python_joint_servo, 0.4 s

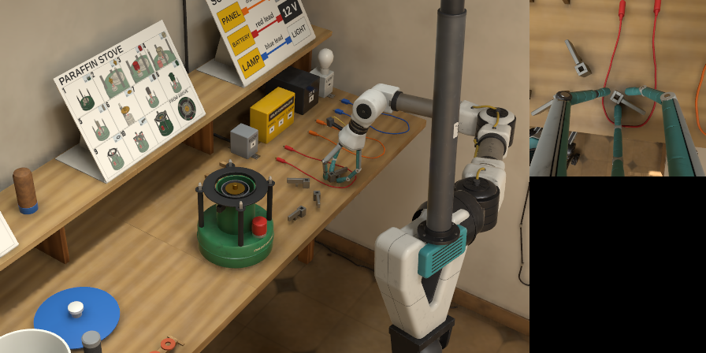R joints 90 67 -88 84 -90 67 -63, 652 -372 19, 29 13 -95, -15 -97 -18, 33, tips 0 -23 199, 20 11 199, -20 12 199. Torso joints 261. Base. Camera -728 1181 1534, 59 -54 -59, -67 -75 2
arm.servo_j([1.568, 1.164, -1.538, 1.466, -1.577, 1.165, -1.099])
arm.gripper.move(0.033)
arm.move_thumb(0.000, -0.023, 0.199)
arm.move_index(0.020, 0.011, 0.199)
arm.move_middle(-0.020, 0.012, 0.199)
torso.move(0.261)
base.move(0.000, 0.000, 0.000)

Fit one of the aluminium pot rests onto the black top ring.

arm.servo_j([1.567, 1.164, -1.538, 1.466, -1.578, 1.162, -1.098])
arm.gripper.move(0.024)
arm.move_thumb(0.000, -0.018, 0.199)
arm.move_index(0.016, 0.009, 0.199)
arm.move_middle(-0.016, 0.009, 0.199)
